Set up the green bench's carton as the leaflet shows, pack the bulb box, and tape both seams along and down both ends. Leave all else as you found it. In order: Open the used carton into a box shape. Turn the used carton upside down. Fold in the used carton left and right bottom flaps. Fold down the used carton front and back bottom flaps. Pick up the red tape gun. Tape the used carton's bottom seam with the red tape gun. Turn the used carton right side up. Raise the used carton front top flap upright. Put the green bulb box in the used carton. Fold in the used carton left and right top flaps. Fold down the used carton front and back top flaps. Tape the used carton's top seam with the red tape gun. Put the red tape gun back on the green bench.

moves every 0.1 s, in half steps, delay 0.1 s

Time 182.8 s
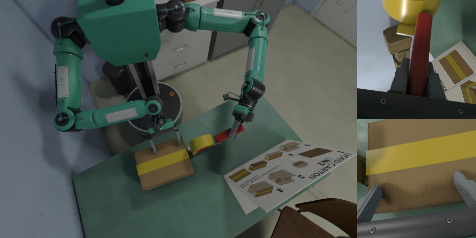C566 R483690294521573436405500469110e379657318 L549660297464547419558579520022e593635432

L444446483508502479500
L446454484506502481500
L451462487505502484500
L458468489504500488500
L473480494501500497500
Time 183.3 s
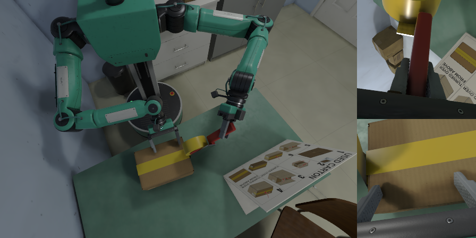C566 R483690294521574436405500469110e379657318 L539651293477561424575561526022e592632419

L487490498
hold
hold
hold
R493482517503498501460 L520492508494502515500
R486448534503498501460 L546488517494502519500
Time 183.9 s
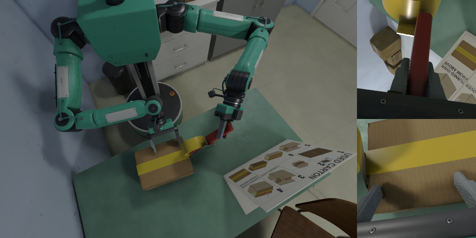C566 R482690295521574436405500468110e379657317 L540651294474559424573564525022e592632420

R487418542503492501460 L568472526492498521500
R488412546501486502500 L568456526493496523500
R489412544501476502460 L548452518497494528500
R490414541503468501477 L521460508504492530500
R492416540502464499500 L489476497513488527500
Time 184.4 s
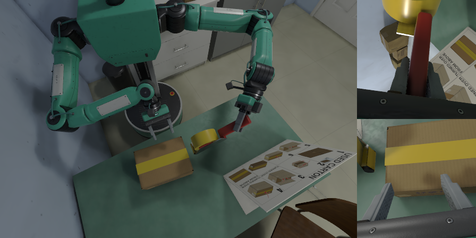C566 R480667306531575442412500452060e375647314 L554642299464550421556579525022e593631431

R493416542500462500500 L463490491521486525500
R491416543501462502500 L450500489525486523500
R491416543501464502500 L450502489525486525500
R494416544502462499500 L450504489523486526500
R492418545503462501500 L450506489523488524500e491494454
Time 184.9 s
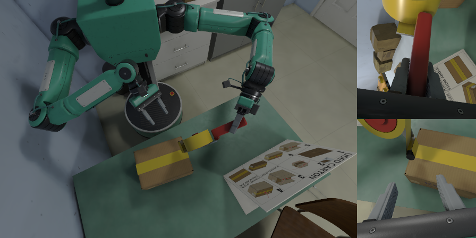C566 R478644317549576457435500424060e370635313 L543642295463559429533580550022e592631420

R491418543501464502500 L450510489525488523500e488496451
R491416543500464500500 L451510491523486526500e489502453
R489412544504464501500 L449516492523486526500
R490414539507470502500 L451516491523488524500
R494434519513490500500e504460501 L450512489523488524500
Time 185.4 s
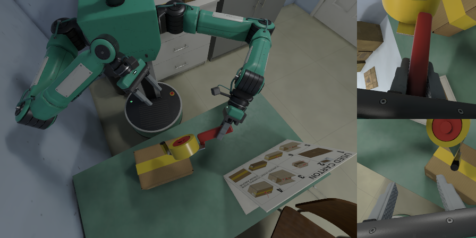C566 R476620328559577477462502407060e369624312 L530647291458567439510571570022e589630409

R496468495519512500500e504476501 L451516491523486526500
R499492477522526501500e508494499 L450516489525486525500
R499508473520532502500e509502501 L448518490525488523500e478514453
R501516470517534501500e506504500 L448516490523488524500
R501516470515534501500e508506499 L451514491523488526500
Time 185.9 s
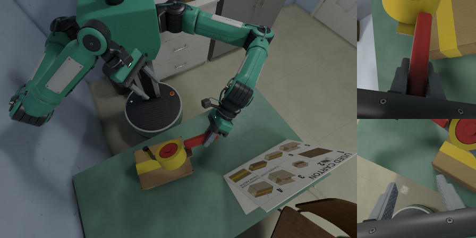C566 R476619323554582479443517420060e371621312 L517653287450571450486551585022e585632397

R499512473515534501500 L451512491523488524500
R499514473515534501500 L449514492523486524500
R499516473516532503500 L448514490523486524500
R499516471516532503500 L450514489521488525500
R501514470517534501500 L448514490521488527500
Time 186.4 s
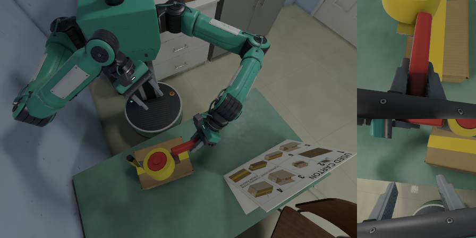C566 R477623314544587477421526445060e374621312 L504658284441570459467525591022e580634388

R499514473517534501500 L450512489523486526500
R500514475515532501500 L450512489523488524500
R500514475515532501500 L453512490520488523500
R499514473516534503500 L469506496511492515500
R499514473516534503500
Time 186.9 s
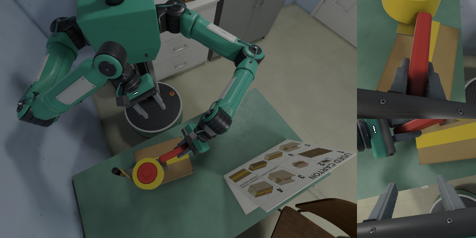C566 R478628306535591479408530477060e377622312 L492662281433566466454499589022e574638380

R502514474515532501500e503484501
R500514475515532501500e503478501
R499512473517534501500
R500514475517532501500 L496494501
R500514475515532501500
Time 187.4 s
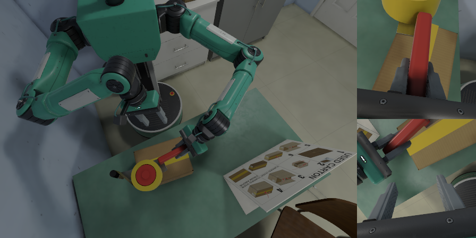C566 R479632298527595484405529512060e380619313 L492662281433566466454499589022e574638380

R500514475515534501500
R500514475515534501500
R502514474515532501500
R502514474518532503500
R500514475518534503500e518492503
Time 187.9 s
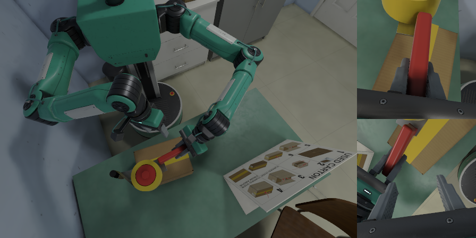C566 R480637290521597492414523545060e385620313 L492662281433566466454499589022e574638380

R501514477515532501500e511484503
R500512475515532501500e516488503
R502512474515532501500
R502512474515534501500
R503512476515534501500
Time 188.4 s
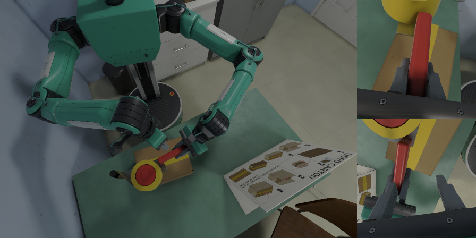C566 R481641283518598501432511573060e389618314 L493662281433566466454499589022e574638380

R503512476517532501500
R503512476517532501500
R501512478515530501500
R500506487509518501500
hold
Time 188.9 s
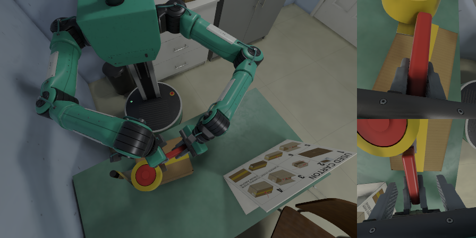C566 R482645277518598510453499588060e395619315 L493662281433566466454499589022e574638380

R496496501498502501500
hold
R497498503
hold
hold
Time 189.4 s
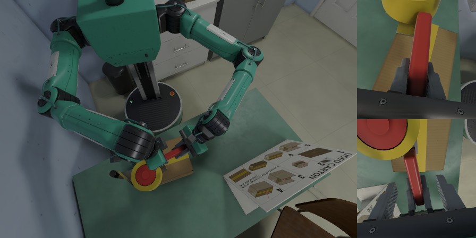C566 R482645277517598510454499589060e395618315 L492662281433566466454499589022e574638380

R497498503 L497494503
hold
hold
L499494503
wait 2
R503532503 L496494501
R507564502501500497500
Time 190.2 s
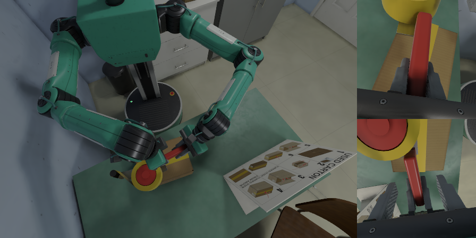C566 R483647277517598510454499589060e395620315 L493662281433566466454499589022e574638381

R509574501
R507564502
R509556508
R507546508
R503528508
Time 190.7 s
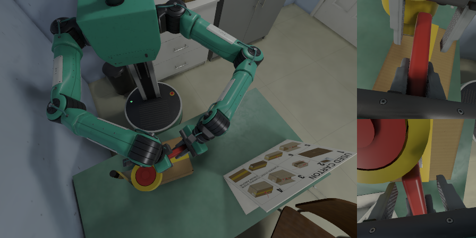C566 R486665277518598511454499589060e395630315 L493662281433566466454499589022e574638381

hold
hold
hold
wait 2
R498498501500500500460
R498498501500500500460
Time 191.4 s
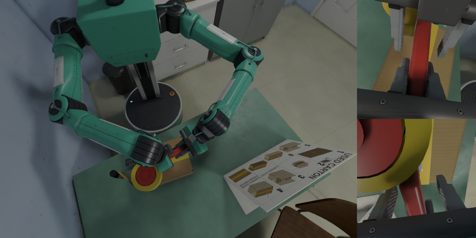C566 R486667277518598511454499589060e395630315 L493662281433566466454499589022e574638381

R497496503500500500460
R497496503500500500468
hold
hold
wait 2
L498496501500500500538
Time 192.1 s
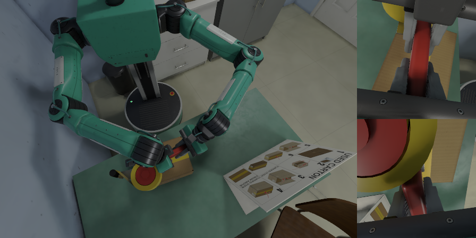C566 R486667277518598511455499589022e395630315 L492662281433566466455499589022e574638381

hold
L498498501498498501500
hold
hold
hold
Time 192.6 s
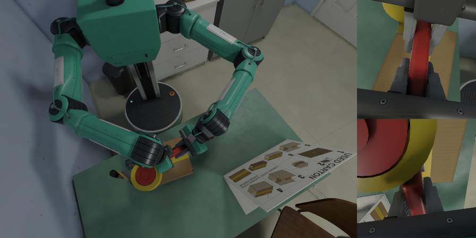C566 R486667277519598511455498589022e395631315 L492662281433566466454499589040e574638380

hold
hold
L509486509
L532464519
L549448526
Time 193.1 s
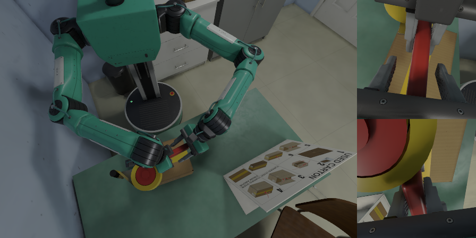C566 R486667277519598511454498589022e395631315 L497657283433566466454499589060e576637383

L552446529
L537456523
L515478512
hold
hold
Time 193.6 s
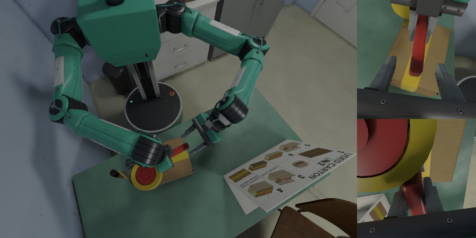C566 R486667277519598511455498589022e395631315 L504650287433566466454500589060e580634388

hold
B501501505
B503502518
B506505535
B509507549
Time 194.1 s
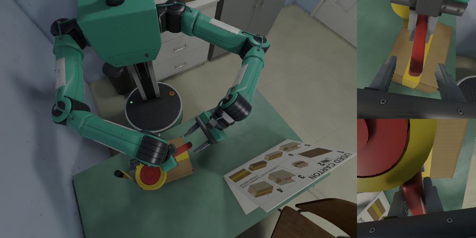C566 R499667280518597513448499585022e404631312 L517650291436566461448500585060e584634396

B510509558
B510509559
R495494504 B509508553
B507505540
B503503523
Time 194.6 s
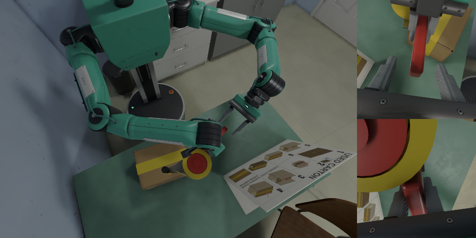C566 R533667293515598516433498575022e435631306 L548651306443565450433499575060e596634423

hold
hold
hold
hold
hold
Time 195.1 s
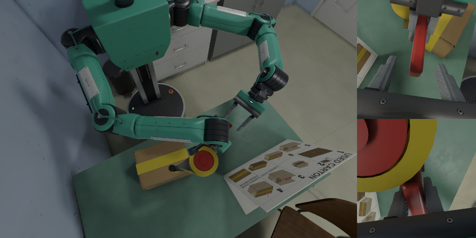C566 R535667294515598516433498574022e437631306 L550651308444566449432500574060e596634425

L499498503
hold
hold
R499484498496484499500 L502478533
R502468493491470499500 L509458565
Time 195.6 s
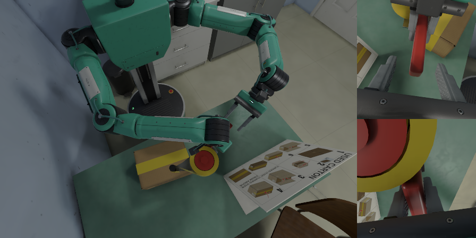C566 R535665293515598516427500568022e438630306 L550648312444566449432500574060e597633428

R503458495487466500500 L514448580
R500458494485464501500 L511450578
R499460490485464499500 L507452573
R500460487487466498500 L507456567
R501460489487466500500 L504472543
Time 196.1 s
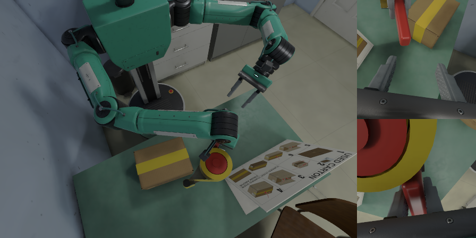C566 R536655290512599510408507539022e441622309 L554636332445566449432500574060e599629446

R501460491487466500500
R501462491487466498500 L496498501
R501462491487466498500
R501460491485466499500
R502458493485464499500
